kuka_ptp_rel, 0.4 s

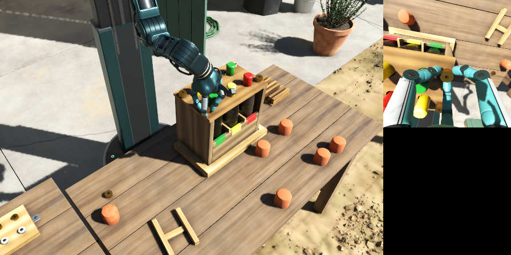R joints 4 28 83 41 -102 108, 540 39 293, 1 0 -100, -16 -99 0, 27, tips 0 -22 152, 19 11 152, -18 11 152. Torso joints 833. Base. Camera 1212 -408 1037, -60 35 -72, 51 86 0

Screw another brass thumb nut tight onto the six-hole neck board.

PTP_REL {A1 -1.72, A2 -5.75, A3 9.77, A4 -10.20, A5 14.66, A6 26.52}
GRIP(7.9)
SET_thumb({thumb_x 0.0, thumb_y 4.3, thumb_z -2.4})
SET_index({index_x -5.9, index_y -3.1, index_z -1.7})
SET_middle({middle_x 6.1, middle_y -3.6, middle_z -2.1})
